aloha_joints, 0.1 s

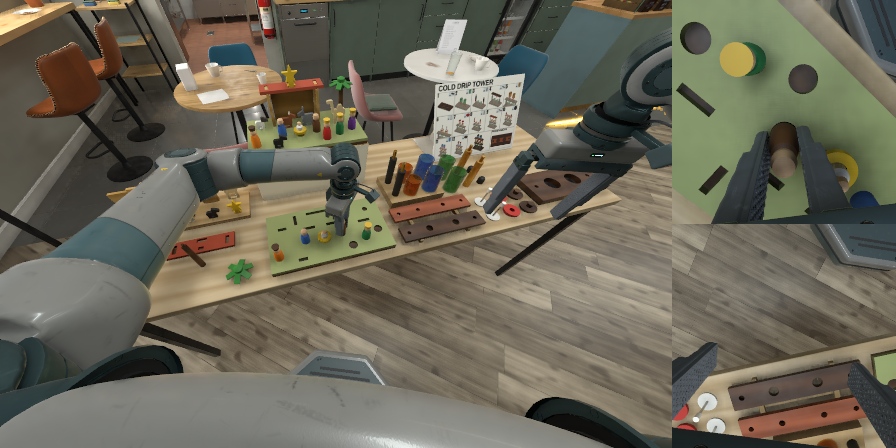R joints 91 65 -74 123 100 -104 59, 479 -353 280, 0 0 -100, 0 100 0, 128. L joints 73 21 -87 102 -106 91 -28, 557 35 50, 0 1 -100, -95 31 0, 27. Torso joints 662. Base. Camera 129 6 639, 60 7 -80, 11 -99 0
[1.272, 0.364, -1.513, 1.772, -1.859, 1.580, -0.486, 0.21, 1.596, 1.130, -1.287, 2.138, 1.747, -1.822, 1.032, 1.00, 0.662, 0.000, 0.000, 0.000]

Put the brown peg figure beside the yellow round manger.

[1.264, 0.364, -1.519, 1.768, -1.868, 1.573, -0.488, 0.00, 1.596, 1.130, -1.287, 2.138, 1.747, -1.822, 1.032, 1.00, 0.662, 0.000, 0.000, 0.000]
